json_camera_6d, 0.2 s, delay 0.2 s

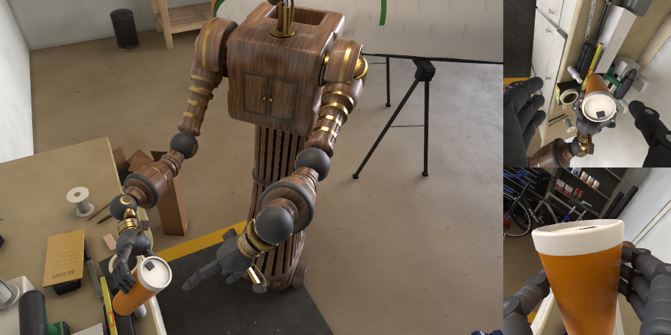R -276 291 958, 40 75 -52, -70 -11 -70, 71, tips 0 -48 144, 23 42 146, 0 41 147, -23 40 147. L -97 254 866, -61 60 52, -62 4 -78, 104, tips 0 61 145, 23 -60 147, 0 -60 146, -23 -60 146. Camera 1165, 1 -71 -70
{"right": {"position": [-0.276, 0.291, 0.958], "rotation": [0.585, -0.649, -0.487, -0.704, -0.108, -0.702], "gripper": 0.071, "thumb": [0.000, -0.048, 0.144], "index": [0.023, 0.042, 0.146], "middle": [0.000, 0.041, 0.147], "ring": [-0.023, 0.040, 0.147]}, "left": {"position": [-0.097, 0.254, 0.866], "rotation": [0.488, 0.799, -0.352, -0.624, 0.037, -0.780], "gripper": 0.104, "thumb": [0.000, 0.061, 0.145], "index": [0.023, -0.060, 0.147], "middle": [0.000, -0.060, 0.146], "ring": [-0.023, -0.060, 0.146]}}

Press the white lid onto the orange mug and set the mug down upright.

{"right": {"position": [-0.362, 0.225, 0.998], "rotation": [0.567, -0.670, -0.479, -0.783, -0.260, -0.565], "gripper": 0.056, "thumb": [0.000, 0.004, 0.128], "index": [0.023, 0.014, 0.141], "middle": [0.000, 0.011, 0.140], "ring": [-0.023, 0.010, 0.141]}, "left": {"position": [-0.092, 0.247, 0.859], "rotation": [0.486, 0.799, -0.354, -0.624, 0.034, -0.781], "gripper": 0.103, "thumb": [0.000, 0.061, 0.145], "index": [0.023, -0.061, 0.146], "middle": [0.000, -0.061, 0.146], "ring": [-0.023, -0.061, 0.146]}}
